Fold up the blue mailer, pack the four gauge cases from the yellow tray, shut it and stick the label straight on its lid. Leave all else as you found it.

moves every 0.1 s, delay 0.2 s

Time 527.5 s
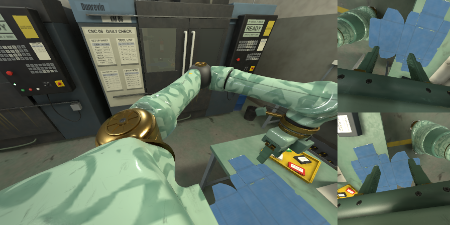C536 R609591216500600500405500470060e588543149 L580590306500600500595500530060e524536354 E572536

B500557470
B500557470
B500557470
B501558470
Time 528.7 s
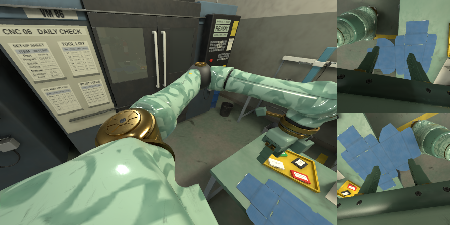C536 R609591216500600500405500470060e590543147 L580590306500600500595500530060e524536351 E572536

B500547475
B500545477
B500543478
B500540479
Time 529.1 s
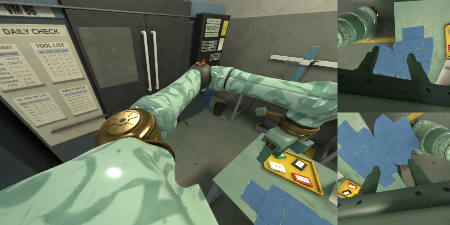C536 R609591216500600500405500470060e588543148 L580590306500600500595500530060e524536353 E572536

B500538480
B500535481
B500532483
B500529485
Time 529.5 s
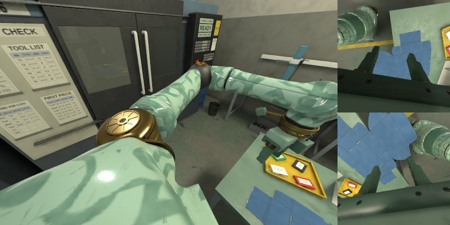C536 R609591216500600500405500470060e589543147 L580591306500600500595500530060e524536353 E572536

B500526487
B499522488
B499519490
B500516492
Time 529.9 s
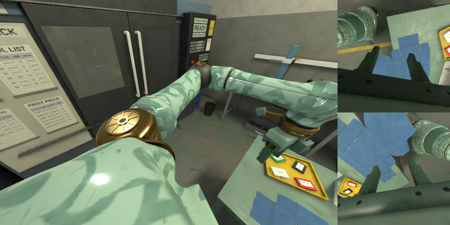C536 R609591216500600500405500470060e589543147 L580591306500600500595500530060e524536352 E572536

B500512494
B500509495
B500505497
hold
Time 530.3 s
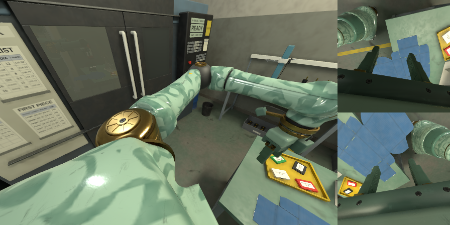C536 R609591216500600500405500470060e589543146 L580591306500600500595500530060e524536351 E572536

B500502499
B500505497
B500508494
B500512492
